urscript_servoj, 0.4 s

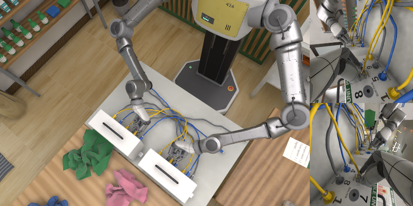R joints 41 40 -64 96 11 -26 -17, 728 -81 110, 82 -4 -58, 5 100 0, 2, tips 16 38 135, 17 62 137, 7 49 68, -12 47 60. L joints 51 51 -80 86 -3 -1 6, 747 148 110, 81 -8 -58, 9 100 0, 1, tips 17 -39 134, 17 -64 136, 7 -49 68, -12 -47 60. Torso joints 794. Base. Camera 852 227 1252, -25 -26 -93, -56 83 -8
servoj([0.7174, 0.6979, -1.1175, 1.6763, 0.1866, -0.4556, -0.2922]) # right
rq_move(251) # right
set_thumb([0.016, 0.038, 0.135]) # right
set_index([0.017, 0.062, 0.137]) # right
set_middle([0.007, 0.049, 0.068]) # right
set_ring([-0.012, 0.047, 0.060]) # right
servoj([0.8918, 0.8916, -1.3877, 1.5040, -0.0437, -0.0179, 0.1001]) # left
rq_move(253) # left
set_thumb([0.017, -0.039, 0.134]) # left
set_index([0.017, -0.064, 0.136]) # left
set_middle([0.007, -0.049, 0.068]) # left
set_ring([-0.012, -0.047, 0.060]) # left
set_torso([0.794])
set_base([0.000, 0.000, 0.0000])

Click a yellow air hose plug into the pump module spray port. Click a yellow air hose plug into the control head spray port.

servoj([0.6667, 0.7101, -1.0740, 1.7875, 0.1270, -0.5671, -0.2466]) # right
rq_move(245) # right
set_thumb([0.016, 0.037, 0.135]) # right
set_index([0.017, 0.064, 0.137]) # right
servoj([0.8708, 0.9489, -1.3707, 1.6328, -0.0636, -0.1191, 0.1294]) # left
rq_move(247) # left
set_thumb([0.016, -0.037, 0.135]) # left
set_base([0.000, 0.000, -0.0002])
